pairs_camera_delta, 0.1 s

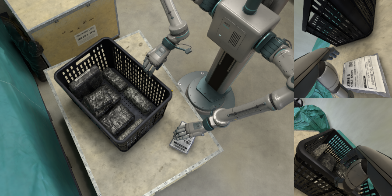R 31 -129 1105, -25 50 83, -67 53 -52, 42, tips 15 19 122, 21 76 123, 4 76 123, -12 77 119, -28 78 107. L 214 191 1210, -11 60 79, 99 4 11, 93, tips 15 28 112, 21 -121 107, 4 -123 111, -13 -123 108, -30 -117 85. Camera 1256, 2 -43 -90

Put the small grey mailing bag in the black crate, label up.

R: position x=+0 y=+0 z=+0 grip=+1 thumb thumb_x=+0 thumb_y=+0 thumb_z=+0 index index_x=+0 index_y=+0 index_z=+0 middle middle_x=+0 middle_y=+1 middle_z=+0 ring ring_x=+0 ring_y=-1 ring_z=+0 | L: position x=-1 y=-3 z=+2 rotation rx=-1.3 ry=+5.4 rz=+7.4 thumb thumb_x=+0 thumb_y=+1 thumb_z=+0 index index_x=+0 index_y=+0 index_z=+0 middle middle_x=+0 middle_y=+0 middle_z=+0 ring ring_x=+0 ring_y=-1 ring_z=+0 little little_x=+0 little_y=+0 little_z=+0
